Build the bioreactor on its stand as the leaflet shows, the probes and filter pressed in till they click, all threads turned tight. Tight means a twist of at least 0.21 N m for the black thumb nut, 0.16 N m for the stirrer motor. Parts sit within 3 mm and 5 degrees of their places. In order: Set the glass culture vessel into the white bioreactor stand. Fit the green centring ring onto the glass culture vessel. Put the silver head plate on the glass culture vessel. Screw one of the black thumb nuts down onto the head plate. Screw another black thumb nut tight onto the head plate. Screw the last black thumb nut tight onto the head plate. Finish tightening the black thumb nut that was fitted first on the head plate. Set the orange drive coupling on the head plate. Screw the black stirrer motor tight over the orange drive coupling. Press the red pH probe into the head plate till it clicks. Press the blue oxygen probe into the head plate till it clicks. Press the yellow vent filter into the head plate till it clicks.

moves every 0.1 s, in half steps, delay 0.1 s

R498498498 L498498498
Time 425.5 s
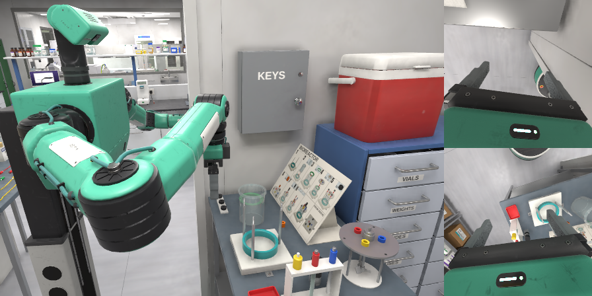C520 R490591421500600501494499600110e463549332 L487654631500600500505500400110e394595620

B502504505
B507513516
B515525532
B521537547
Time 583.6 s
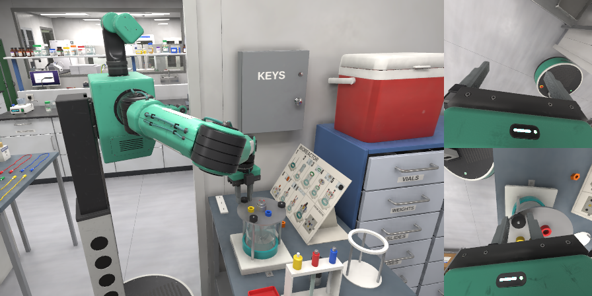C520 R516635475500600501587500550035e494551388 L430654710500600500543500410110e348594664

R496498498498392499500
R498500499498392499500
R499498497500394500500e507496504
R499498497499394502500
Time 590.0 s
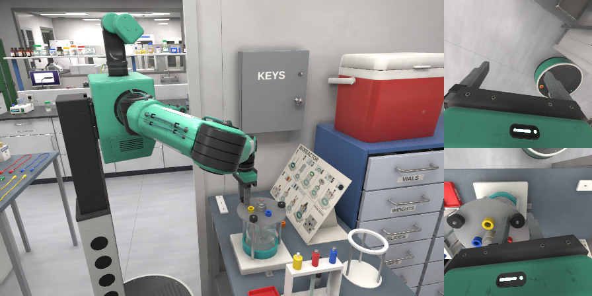C520 R516635475500600501462499592035e494551388 L430654710500600500543500410110e348593665

hold
R498498499500508500481
R498498499500544500500e504494505 Le503504499
R497498501501582498500
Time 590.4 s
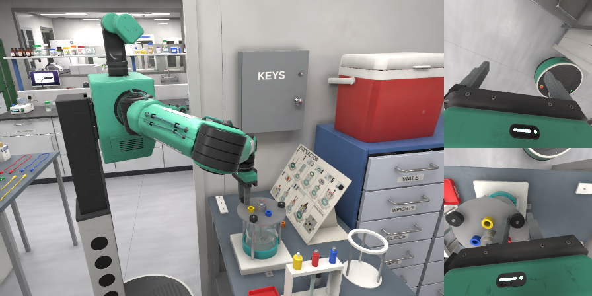C520 R516635475500600500464500593027e494551388 L430654710500600500543500410110e348593665

R497498501501604498500
R497498501501610498500
R498498499503610499500
R498498499503610499500e504498502
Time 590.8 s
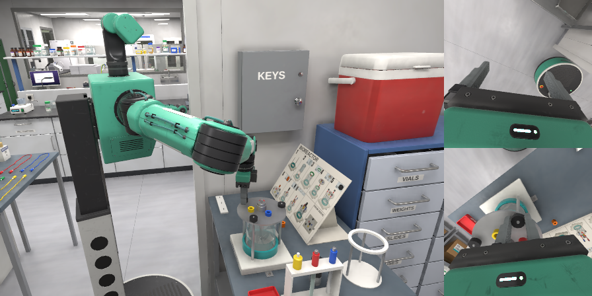C520 R516635475500600500539500592026e494551389 L430654710500600500543501410110e348594665

R496498498503610499500
R496498498503610499500
R496498498501610498500
R496498498501604498500
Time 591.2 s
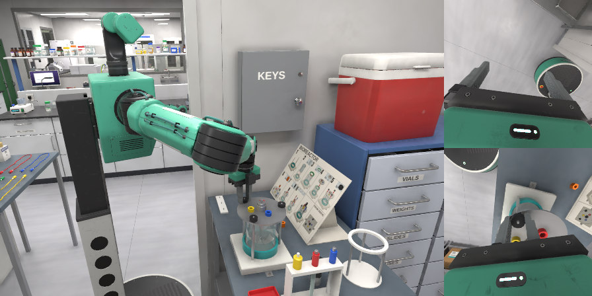C520 R516635475500600501593500538026e494551388 L430654710500600500543500410110e348593665

R496498498500492500500
R496498498500450500500
hold
hold
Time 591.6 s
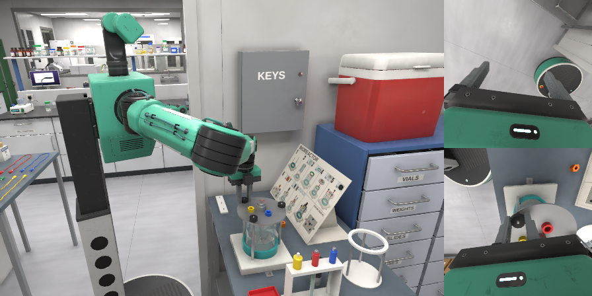C520 R516635475500600501595499531026e494551388 L430654710500600500543500410110e348593665

hold
R496498498500522500500
R496498498500546500500
R496498498500558500500
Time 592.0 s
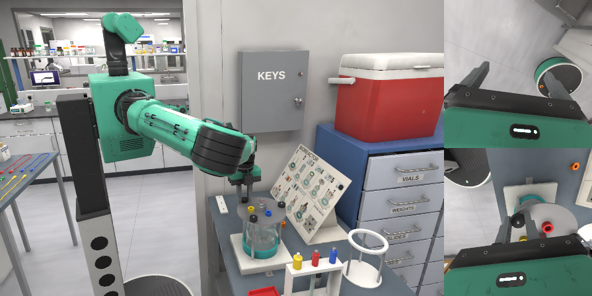C520 R516635475500600500597499522026e494552388 L430654710500600500543501410110e348593665

R496498498500560500500e504496500
R496498498500560500500
R496498498500560500500
R496498498500562500500
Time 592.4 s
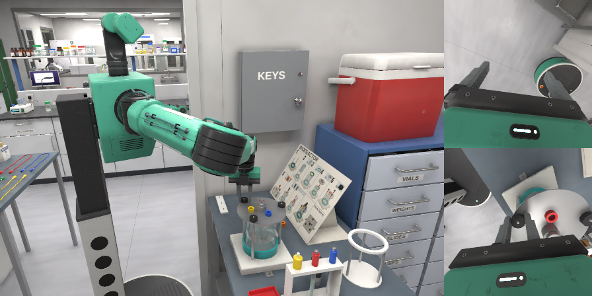C520 R516635475500600500597500477026e494551389 L430654710500600500543500410110e348593665

R496498498500562500500
R496498498500562500500
R495498497501562498500
R495498497503562499500
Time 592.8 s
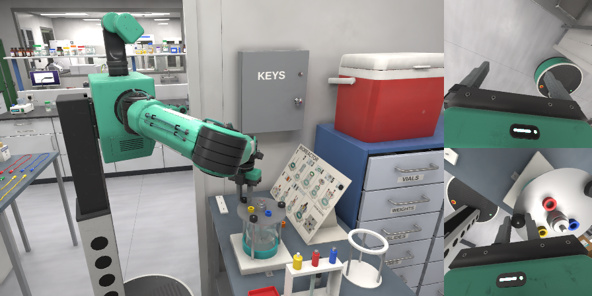C520 R516635475501600500579500439028e494552388 L430654710500600500543501410110e348593665

R496498498502556501500
R496498498500536500500e507494504
hold
R497498501500506500500
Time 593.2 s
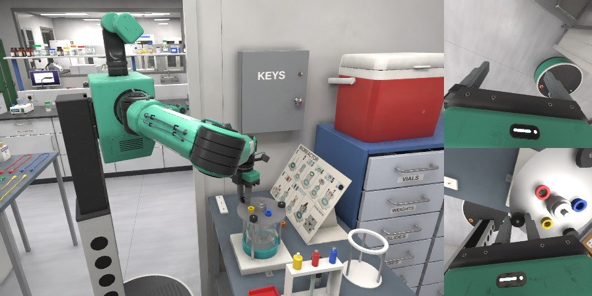C520 R516635475501600501561500421026e494552388 L430654710500600501543501410110e348593665

hold
hold
R497498501500502500510
R497498501500502500509
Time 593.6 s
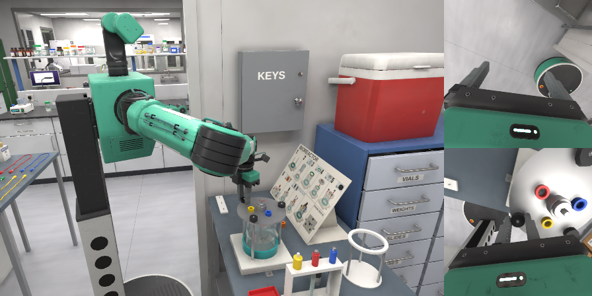C520 R516635475500600500560500420029e494551388 L430654710500600500543501410110e348594665

hold
hold
hold
hold
R501482498500498500500
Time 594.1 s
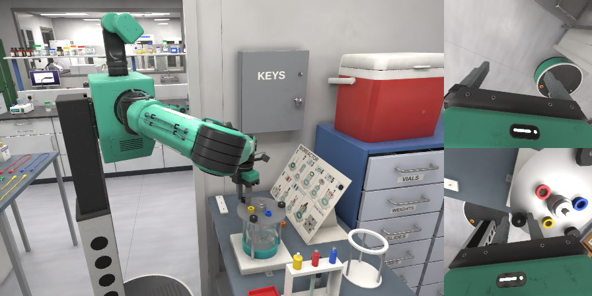C520 R516635475500600500560500420035e494551388 L430654710500600500543500410110e348594665

R504464497500492500500
R517454493500482500500
R529454488500472500500
R544462485500464500500
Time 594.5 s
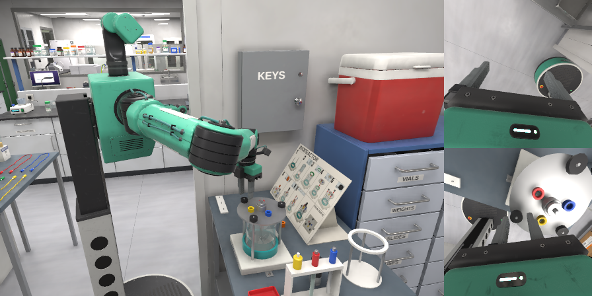C520 R519627474500600500569500428035e492550387 L430654710500600500543500410110e348593665

R554474484500462500500
R559488484500464500500
R560498482500464500500
R558506481500462500500
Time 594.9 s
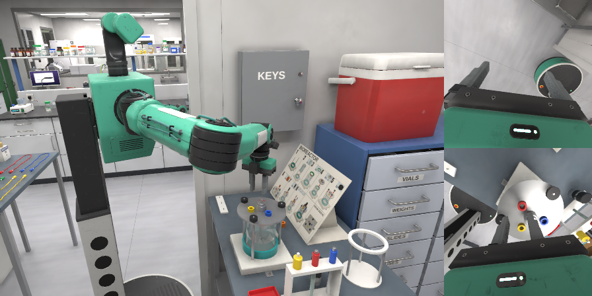C520 R532624471500600501586500449035e493549387 L430654710500600500543500410110e348594665

R556510480500462500500
R556516480500464500500
R554520479498464499500
R545526483498466499500
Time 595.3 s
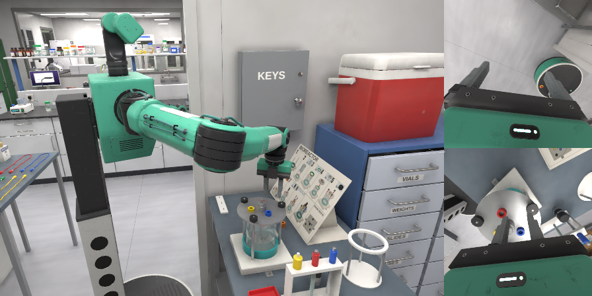C520 R544627467500600500596500473035e496550390 L430654710500600500543500410110e348593665

R533530488500470500500
R518532492500482500500
R506530494e513500509
R499518497
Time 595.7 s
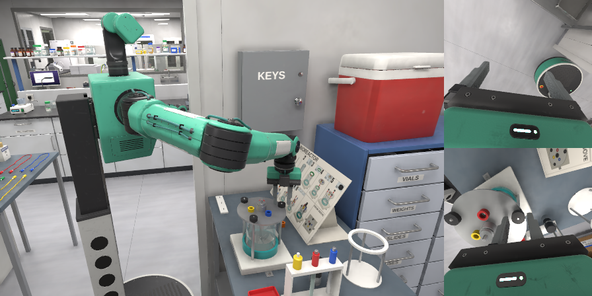C520 R549634465499600500599501488035e498551392 L430654710500600500543501410110e348593665

R498504499501500498500
hold
hold
R498500499500524500480
